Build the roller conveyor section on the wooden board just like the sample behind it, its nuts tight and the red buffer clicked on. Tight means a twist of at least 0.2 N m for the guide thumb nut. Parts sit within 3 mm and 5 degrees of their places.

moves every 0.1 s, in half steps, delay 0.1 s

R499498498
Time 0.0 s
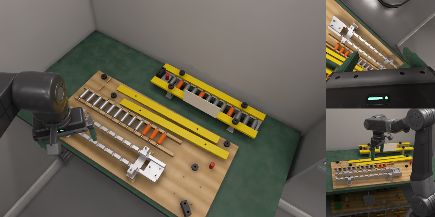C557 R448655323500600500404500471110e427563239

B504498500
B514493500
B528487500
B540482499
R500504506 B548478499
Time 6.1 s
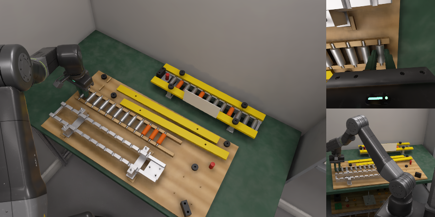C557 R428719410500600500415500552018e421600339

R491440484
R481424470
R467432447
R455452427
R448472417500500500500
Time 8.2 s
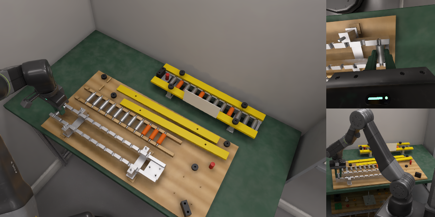C557 R411711382500600500415500552018e413583320

hold
R500498500500500500510
R500498500500500500508
hold
hold
hold
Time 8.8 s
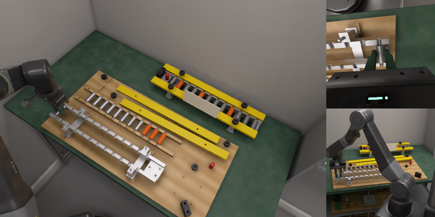C557 R411711382500600500415500552026e413583320

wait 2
R502486499
R507472502
R524464518
R544466538
R558486553
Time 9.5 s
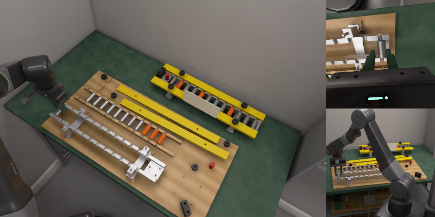C557 R414705385500600500415500552026e416582319

R566506559
R566516559
R562518553
R551522544
R538522533
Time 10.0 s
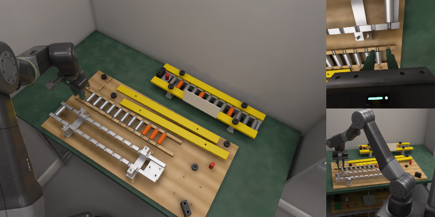C557 R431708401500600499415500552026e424591331

R522518521
R511514509
R504508501
hold
R499498498
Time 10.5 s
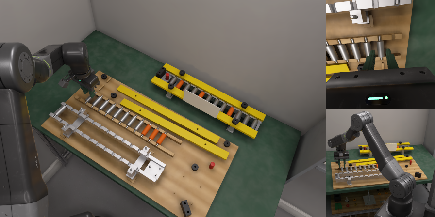C557 R436712405500600500415500552026e425594334

hold
R499500498
R499506498
R499514498
R499524498
R499528496
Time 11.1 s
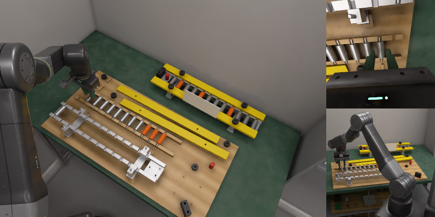C557 R436715405500600500415500552026e425596336

R499524498
R499514498
hold
hold
hold
R499498498502500501474
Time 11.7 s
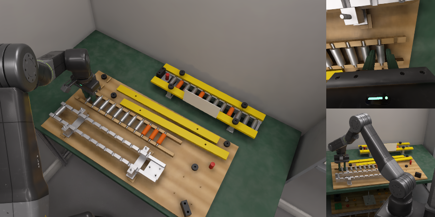C557 R436719405500600500415500552026e425598337

hold
R501498498500500500500
hold
hold
hold
R499490498
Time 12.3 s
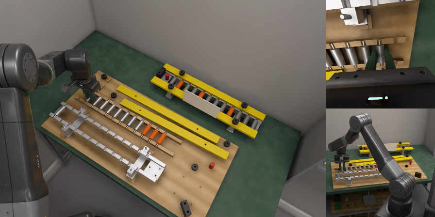C557 R436719405500600500415500552018e425597337

R499476498
R495452491
R485430477
R474426457
R459442434
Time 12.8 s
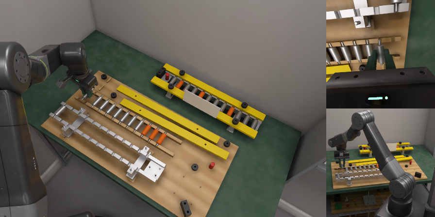C557 R434707402500600501415499552018e425592332

R449462421
R448480417
R454496423
R462510436
R473518455
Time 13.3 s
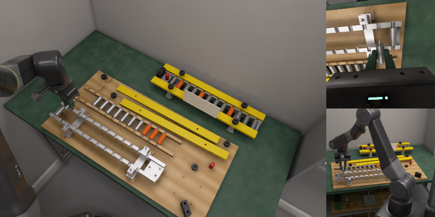C557 R421702380500600501415500552018e419578314

R485520477
R495514491
R499506496
hold
hold
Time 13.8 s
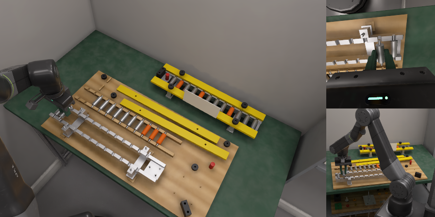C557 R419705377500600500415500552018e418578314

hold
R500512500
R499524498
R501526498
R501520498
R501512498
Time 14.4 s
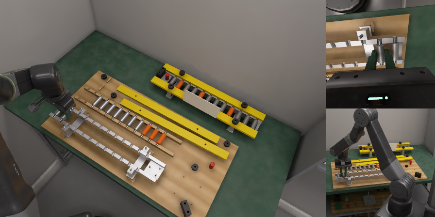C557 R419710377500600500415500552018e417580317

hold
hold
hold
R499498498500500500510
R499498498500500500508
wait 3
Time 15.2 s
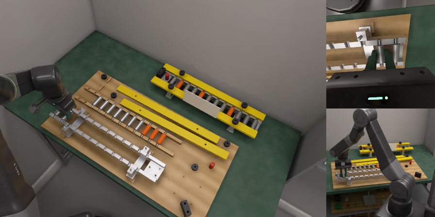C557 R419711377500600500415500552028e417581318

hold
R502490499
R502474499
R513456509
R530440527
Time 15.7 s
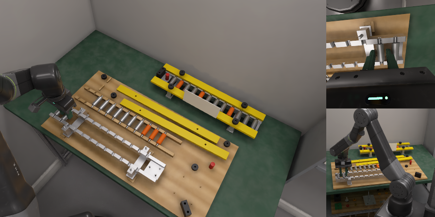C557 R419709377500600500415500552026e417580317

R552448546
R568474560
R575504569
R574522567
R562536553
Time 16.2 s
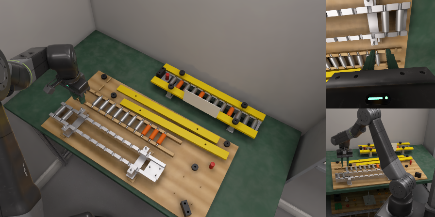C557 R435700393500600500415500552026e427584324

R543546536
R522546521
R508536508
R502520499
hold
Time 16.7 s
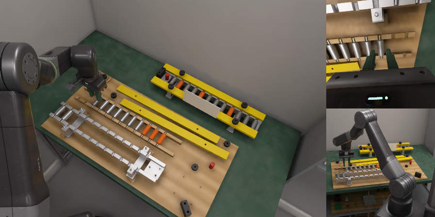C557 R444712401500600500415500552026e430592332

hold
R498498499
hold
hold
R499506498
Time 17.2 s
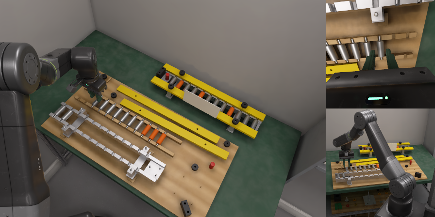C557 R444712401500600500415500552026e430592332

R499516498
R499524498
R499528498
R499524498
R499514498
